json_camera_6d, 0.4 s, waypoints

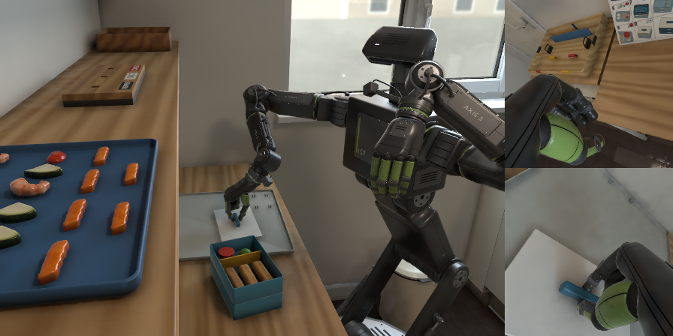R -52 165 1401, 0 92 40, -99 5 -12, 0, tips 14 36 124, 16 58 125, 7 44 63, -10 41 57, -22 41 52. L 261 38 837, 1 92 40, 62 -32 72, 18, tips 15 -30 125, 21 -63 125, 5 -63 125, -12 -63 122, -27 -66 109. Base. Camera 740, 0 -92 -40
{"right": {"position": [-0.052, 0.165, 1.401], "rotation": [0.126, 0.396, -0.910, -0.992, 0.047, -0.117], "gripper": 0.000, "thumb": [0.014, 0.036, 0.124], "index": [0.016, 0.058, 0.125], "middle": [0.007, 0.044, 0.063], "ring": [-0.010, 0.041, 0.057], "little": [-0.022, 0.041, 0.052]}, "left": {"position": [0.261, 0.038, 0.837], "rotation": [-0.783, -0.241, 0.573, 0.622, -0.316, 0.717], "gripper": 0.018, "thumb": [0.015, -0.030, 0.125], "index": [0.021, -0.063, 0.125], "middle": [0.005, -0.063, 0.125], "ring": [-0.012, -0.063, 0.122], "little": [-0.027, -0.066, 0.109]}, "base": [0.000, 0.000, 0.000]}

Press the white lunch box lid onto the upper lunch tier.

{"right": {"position": [-0.051, 0.153, 1.396], "rotation": [0.126, 0.396, -0.910, -0.992, 0.047, -0.117], "gripper": 0.000, "thumb": [0.019, 0.062, 0.112], "index": [0.021, 0.034, 0.113], "middle": [0.007, 0.045, 0.063], "ring": [-0.010, 0.043, 0.055], "little": [-0.022, 0.042, 0.050]}, "left": {"position": [0.261, 0.038, 0.837], "rotation": [-0.783, -0.241, 0.573, 0.622, -0.316, 0.717], "gripper": 0.018, "thumb": [0.015, -0.030, 0.125], "index": [0.021, -0.063, 0.125], "middle": [0.005, -0.063, 0.125], "ring": [-0.012, -0.063, 0.122], "little": [-0.027, -0.066, 0.109]}, "base": [0.000, 0.000, 0.000]}
